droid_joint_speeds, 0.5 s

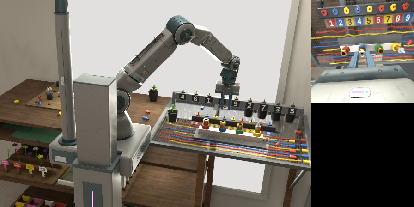R joints 62 39 18 90 -14 53 -41, 419 -431 161, -1 0 -100, 2 -100 0, 22. Torso joints 596. Base. Camera -1424 -541 962, 89 22 -40, 25 -97 3

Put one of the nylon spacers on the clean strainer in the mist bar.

[0.14, 0.45, -0.05, -0.87, 0.00, 0.41, -0.36, 0.85, 0.000, 0.000, 0.000, 0.000]
